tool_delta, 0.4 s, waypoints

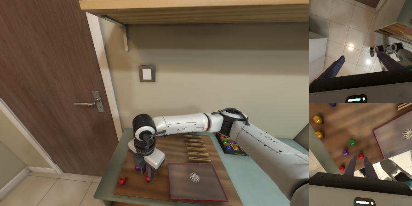R -30 469 225, 1 100 0, 80 -1 -60, 30. L -445 334 -47, 0 100 0, 93 0 36, 128. Base. Head -21 30. Camera 530, 0 50 87, 100 0 0

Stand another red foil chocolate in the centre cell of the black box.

R501503521501500500500 L500500500 B500500500 E500500
